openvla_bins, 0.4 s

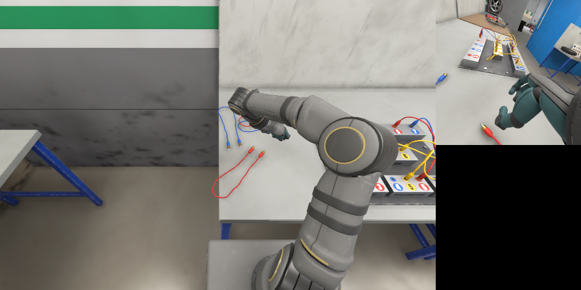R 200 -33 705, 18 32 93, 88 38 -30, 18, tips 14 18 90, 14 61 91, 5 36 63. Base. Head 0 50. Camera 651, 0 -64 -77

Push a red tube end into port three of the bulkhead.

111 132 123 128 142 140 58 128 128 128 128 128 128 128 128 128 128 128 128 128 128
